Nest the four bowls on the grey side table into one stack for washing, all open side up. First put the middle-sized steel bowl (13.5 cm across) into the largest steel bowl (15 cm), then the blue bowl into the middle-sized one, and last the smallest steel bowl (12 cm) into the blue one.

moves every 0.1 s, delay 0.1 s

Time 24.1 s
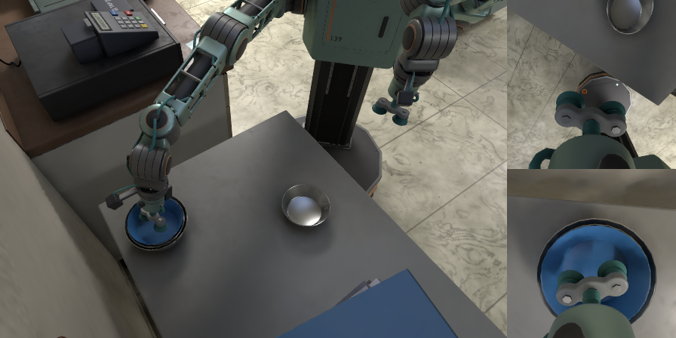C556 R442693354483596476418501558040e487623440 L572646392493600499421495561040e633584436

R539481508488495508500
R541492508486495508500
R543499508486495509500
R543501508486494509500
R544501508486494509500
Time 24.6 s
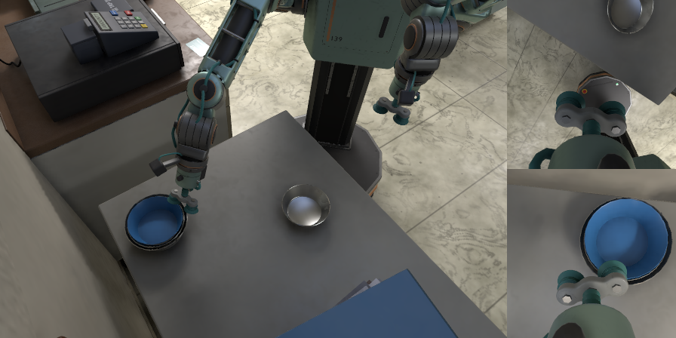C556 R462686358474584453414501550040e508603444 L572646392493600499421495561040e633584436

R549501508487493508500
R551501508490493506500e539490509
R553502508496493502500e523488511
R553504508502493499500e507486512
R553507508507493498500e505490510
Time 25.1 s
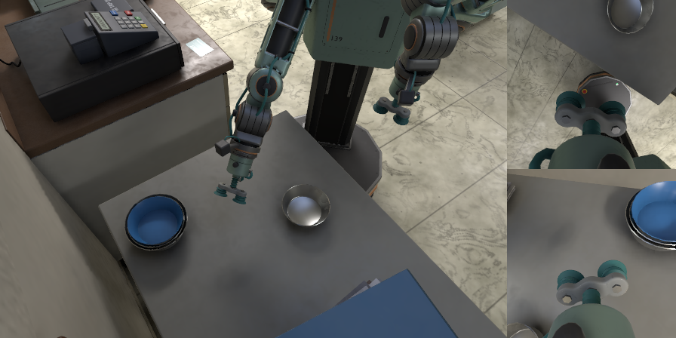C556 R489686363472570434408500538040e529595450 L572646392493600499421495561040e633584436

R552511508511494496500e502494506
R552514508515494495500e502499501
R551516508517494494500e502503497
R549517508517495494500e499506494
R541513506514496495500e501508494
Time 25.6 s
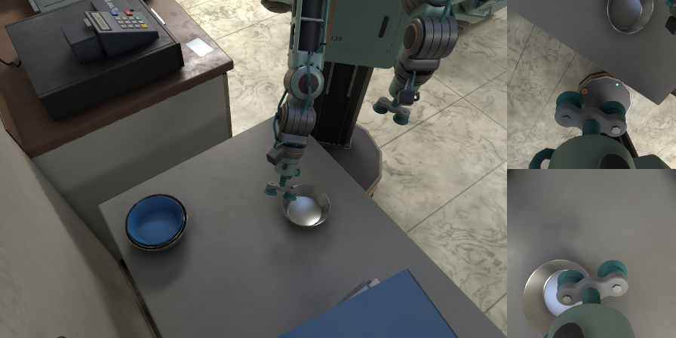C556 R521694369486586451403499526040e531594451 L572646392493600499421495561040e633584436

R530509505510497497500e503507495
R519506503507498498500e503505496
hold
hold
hold
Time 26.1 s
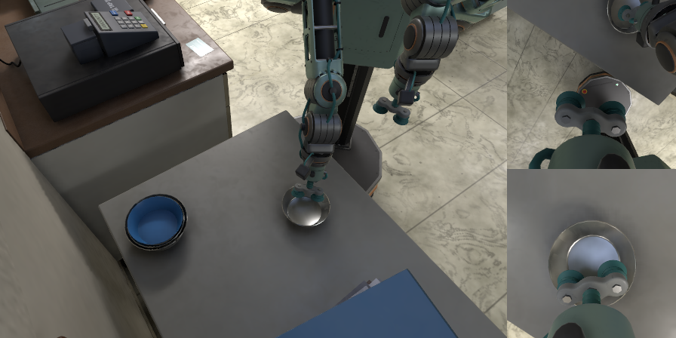C556 R533697371491593464403500522040e532596450 L572646392493600499421495561040e633584436

R500500501
R500501500500500500460
R500507498502500499500
R499515496505500499500
R498522493507500499500
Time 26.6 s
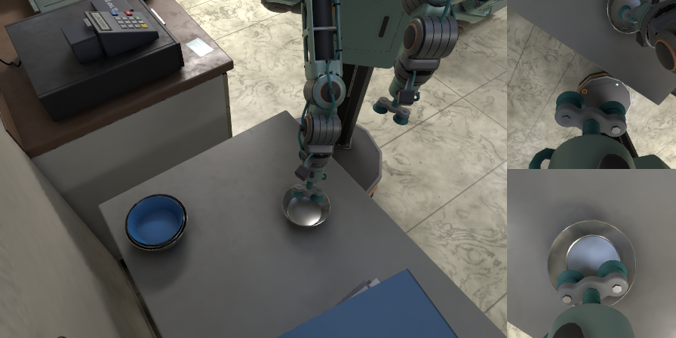C556 R533699371492593465403500522040e532597449 L572646392493600499421495561040e633584436

R499526492507500498500
R499522493505500498500
R499516494
R499513496
R499510497
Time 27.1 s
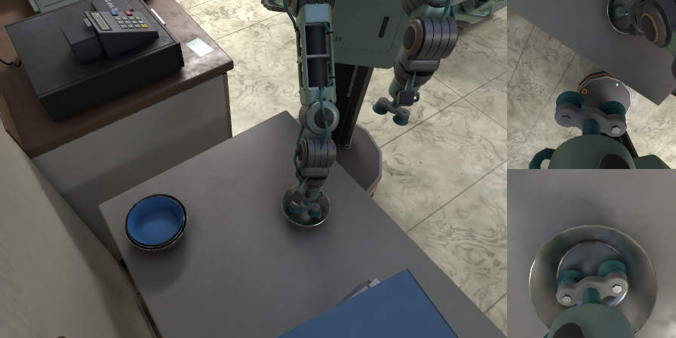C556 R532710367494597475403500522000e530608441 L572646392493600499421495561040e633584436

R499506498
hold
hold
hold
R494492499
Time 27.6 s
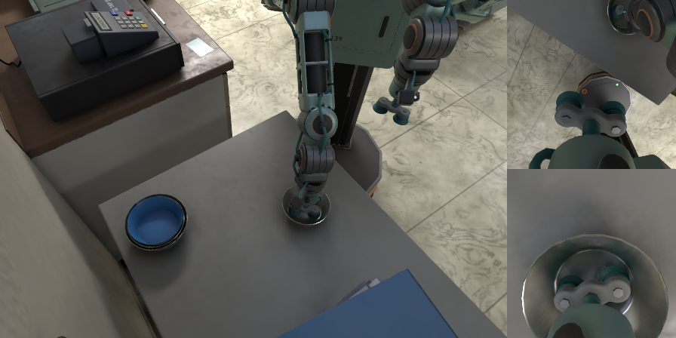C556 R532713366495597475403500522000e529610440 L572646392493600499421495561040e633584436

R488480499499501501500
R481467498499503500500
R473460497499504500500
R464464496499505500500e480483510
R457472494499506501500e476490506
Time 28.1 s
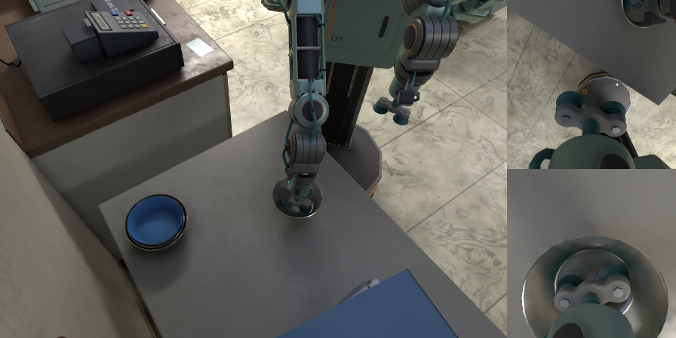C556 R524700365494597475403500526000e525603443 L572646392493600499421495561040e633584436

R452482493499506501500e480497502
R449491493499507501500e485503498
R449497493499507500500e486508495
R449499493499507501500e486512493
R448500494499507501500e484514493
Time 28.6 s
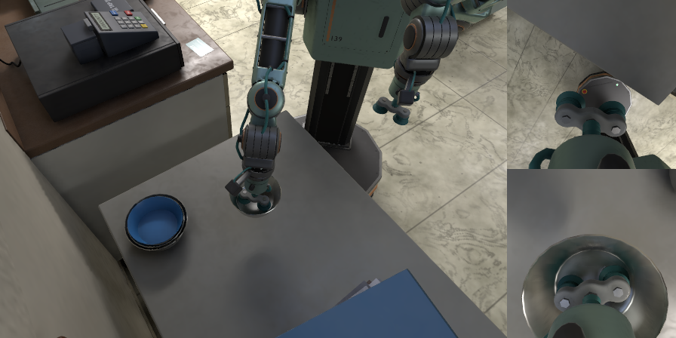C556 R497691361491597476407500537000e514603443 L572646392493600499421495561040e633584436

R447499494499507501500e479516493
R448499493499507501500e476518494
R449500493498507501500e473521494
R449501493498506501500
R449502494499506501500
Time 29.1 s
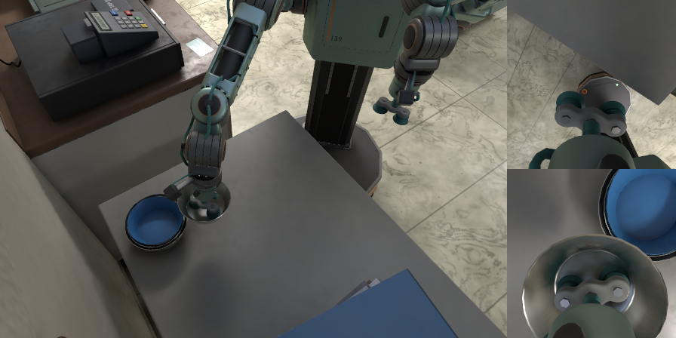C556 R468691357488597478413500549000e501613439 L572646392493600499421495561040e633584436

R453504494499506501500
R457506494499506501500
R464507494499505501500
R473506495498503501500
R486503497
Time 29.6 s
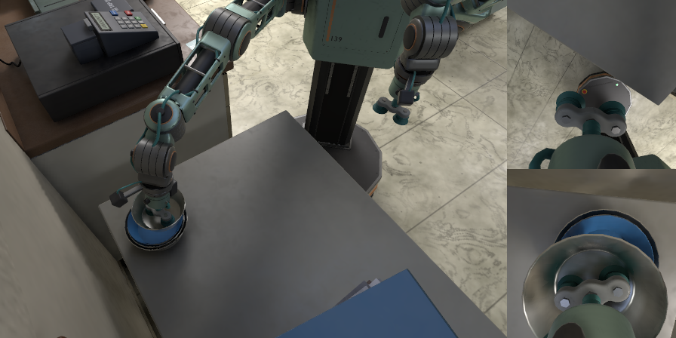C556 R444694353486597480418500558000e483633438 L572646392493600499421495561040e633584436

R496500499
R500498499
hold
R499500499499501501500
hold
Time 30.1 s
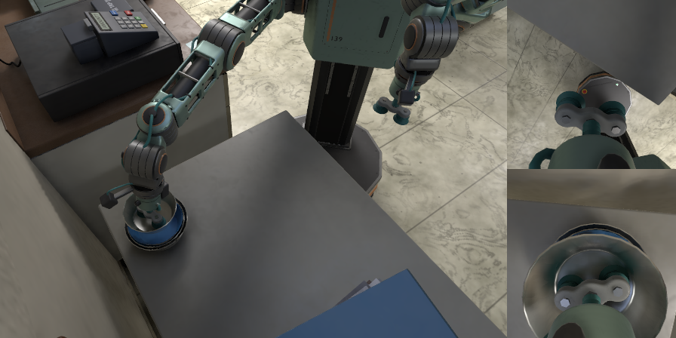C556 R440695353485597479419501558000e481638439 L572646392493600499421495561040e633584436

hold
hold
hold
hold
R500499498
R500499498
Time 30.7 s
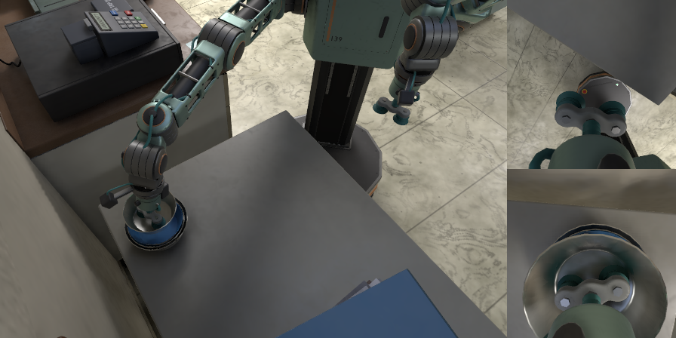C556 R440695353485597479419501559000e481638439 L572646392493600499421495561040e633584436

hold
R499500499499500501500
hold
R500505499
R500513500500500501500
R500521500
